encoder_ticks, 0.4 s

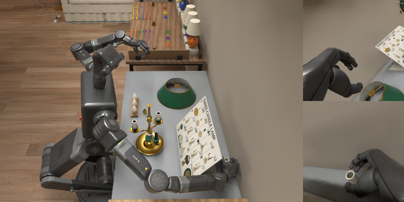R joints 61 49 -53 53 129 -40 -6, 674 -345 41, 16 82 -55, 98 -20 0, 34, tips 15 22 124, 24 71 126, 6 71 125, -10 40 66, -22 39 60. L joints 108 116 -85 118 160 -49 -66, 364 372 314, 48 -52 -71, -48 52 -71, 40, tips 15 -19 125, 23 -74 126, 6 -74 125, -10 -40 66, -21 -39 60. Torso joints 177. Base. Camera 110 -982 1197, 16 71 -69, 98 -22 0
2746,2609,1440,2646,3520,1588,1981,34,15,22,124,24,71,126,6,71,125,-10,40,66,-22,39,60,3281,3367,1078,3386,3871,1486,1300,40,15,-19,125,23,-74,126,6,-74,125,-10,-40,66,-21,-39,60,177,0,0,2048

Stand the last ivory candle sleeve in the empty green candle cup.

2740,2602,1446,2636,3523,1587,1971,34,15,22,124,24,70,126,6,71,125,-10,40,66,-21,39,59,3281,3367,1077,3386,3871,1486,1300,40,15,-20,125,23,-74,126,6,-74,125,-10,-41,65,-22,-39,59,177,0,0,2048
